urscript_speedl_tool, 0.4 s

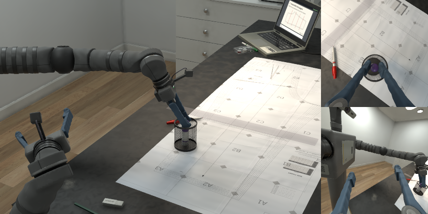R -315 629 1120, -27 9 96, 90 -34 28, 124. L 77 829 1497, 45 89 -3, -6 0 -100, 23. Camera 928, -1 46 89, 100 1 0

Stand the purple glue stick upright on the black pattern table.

speedl(in_tool([0.000, 0.000, 0.000, 0.00, 0.00, 0.00]), a=5) # right
rq_move(0) # right
speedl(in_tool([0.021, 0.000, -0.042, 0.00, 0.00, 0.00]), a=5) # left
rq_move(219) # left
